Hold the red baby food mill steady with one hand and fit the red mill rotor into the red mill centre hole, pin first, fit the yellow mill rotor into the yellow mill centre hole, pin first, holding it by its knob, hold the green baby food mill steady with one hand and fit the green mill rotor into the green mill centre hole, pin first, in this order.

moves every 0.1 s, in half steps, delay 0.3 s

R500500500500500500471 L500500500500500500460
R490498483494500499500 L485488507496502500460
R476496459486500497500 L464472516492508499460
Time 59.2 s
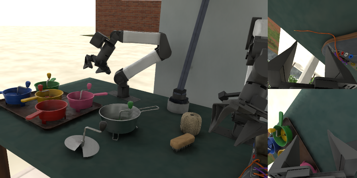C518 R443569540452586517581536547075 L563570375458583464591538483075

R457492431477500494500 L437456526488512499475
R441488412471504491500 L414448532486518499500
R432486397465506486500 L396446536484520500500
R433486389464506482500 L387452541482522500500
R435484385464508478500 L383462546482522500500
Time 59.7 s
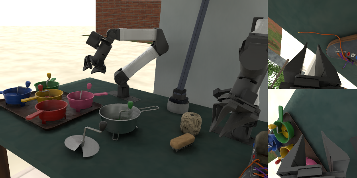C518 R438569531456590507583537543046 L555565379457582463590536475026

R435484383467510472500 L378472550482522502500
R436482381469510471500 L374478552481522504500
R437482383471510469500 L372480553481522504500
R439486383471512465500 L370484555481524506500
R440490381474512463500 L370488555479524506500
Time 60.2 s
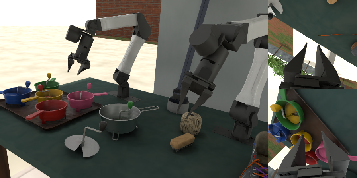C518 R424566507472595486591531529046 L531559389450577460584532456026

R439492383478514462500 L372494555481522506500
R439494383482512460500 L372498553481522506500
R443496392486512462500 L370498555483522508500
R449500406489512465500 L368496557483522508500
R467502432493508473500 L369492559483522508500
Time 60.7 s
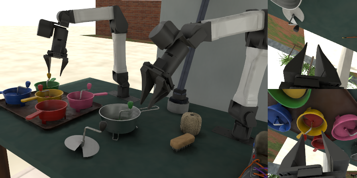C518 R411563483495595470598511516046 L505557400442570459575527439026

L371492559483522510500
R498506482499502492500 L375494560485522511500
L376498558485522511500
R499502492 L376502558485520511500
L374504558487520511500
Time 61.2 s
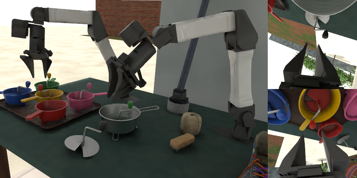C518 R404563471508593465599496511046 L479556412431562462562523425026

L374512558489522513500
R503504494 L374522558489522513500
L378538556491522513500
L384552555491522513500
L398562550491520511500
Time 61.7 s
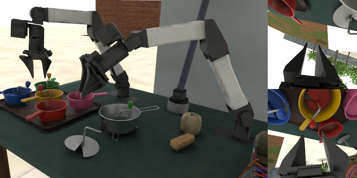C518 R403562470508593465599496510046 L453557423421553468549520415026

L413566545493518511500
L438554536495514508500
L464534522497508506500
hold
hold
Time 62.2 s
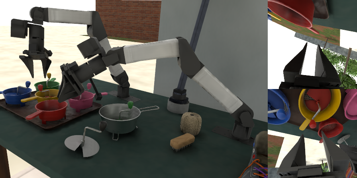C518 R403562470508593465599496510046 L433568432414545475536519409026

R503506494 L489504509
R507520493498500500500 L485514511502502504500
R509536491 L479528510503502506500
R513550489498500502500 L474538501503500506500
R513550489 L471546493504498504500
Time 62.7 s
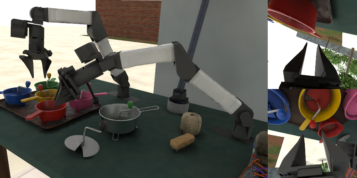C518 R403563470507593464599496510046 L431570433413544476535519408026

R509540491 L473550493
R507530493498502504460 L477546492500500500474
R505518494500502504460 L485532490
R504506496500500502460
R502498498500500502476
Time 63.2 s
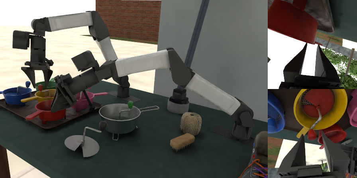C518 R405575469507593464599496510046 L427579432413543476535520409018

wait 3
R502490498500500500500
R502484498502500498500
R500468498
R496460498
R496470498500500500500
hold
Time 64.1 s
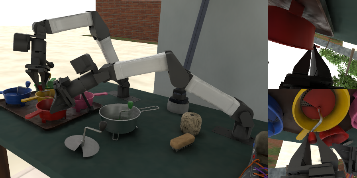C518 R405575469508593465599496510019 L427580432413543476535520409004

hold
hold
R498482500502504498500
R498460500506510499500
R497442494508520501500
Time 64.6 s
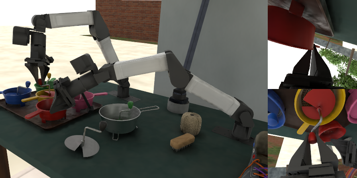C518 R405570469507593464599496510019 L427580432413543476535520409004

R500440484508530505500
R503452466505538507500
R509468451505542509500
R516482445508544505500
R518492444510546501500
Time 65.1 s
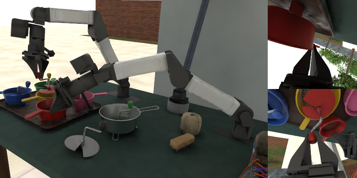C518 R405560467501594467600498497019 L427580432413543476535520409004

R516496445508546499500
R515498447508546501500
R515500449504546502500
R513502451501546506500
R516502459497546508500
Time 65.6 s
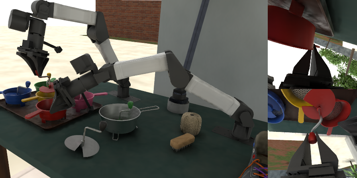C518 R408557457490596474594500465019 L427580432413543476535520409004

R520504466495546510500
R523518474495544510500
R524526482493542509500
R519530488491540511500
R517530494489534511500
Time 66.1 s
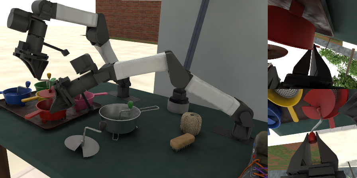C518 R411558448478595480576504436019 L427580432413543476535520409004

R513532495491524507500
R510532497493514505500
R508522497
hold
R504496498
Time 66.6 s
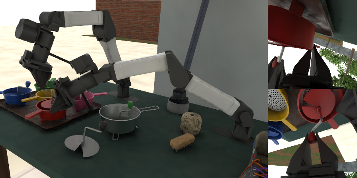C518 R415567446469593482558503419019 L427580432413543476535520409004

hold
R500492498
R496500500500502502500
R490508499500504502500
R490510499
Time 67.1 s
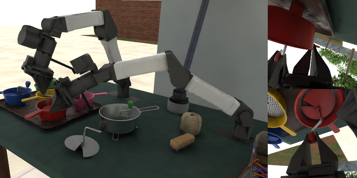C518 R415571446469593482557503418019 L427580432413543476535520409004

R490510497
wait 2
R494516499
R494520501
R496524504
R496522504
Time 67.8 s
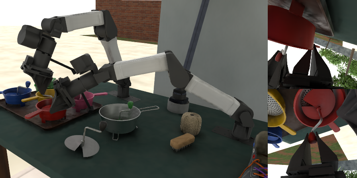C518 R414571446468593482556503417019 L427580432413543476535520409004

R498512504500502500500
R496500504498502504500
R496502504
R494506503
R494504501 L495512491500500500500
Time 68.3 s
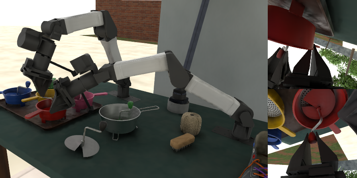C518 R414573446468593482556503417019 L427580432413543476535520409004

R494504501
hold
R494498501
hold
hold
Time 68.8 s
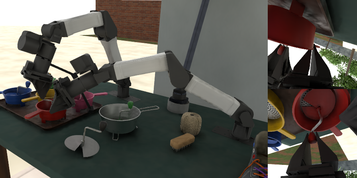C518 R414575446468593482556504417019 L427580432413543476535520409004

R496498502498502504527 L495512491500500500522
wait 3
R496482502498502502500 L502494500
R498460500500504500500 L515464510500500502500
R495430510500508500500 L531438513
R485402527498516502500 L547416515
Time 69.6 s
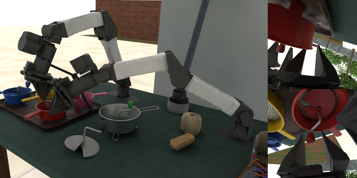C518 R414576446467593482556504417046 L427580432413543476535521408026

R480414556500520498500 L555390516498504498520
R481446591503522492500 L561372508495514491500
R478472614503524490500 L578380502490520481500
R474482620501524494500 L598412506487526471500
R473488624498524496500 L614442504487528467500
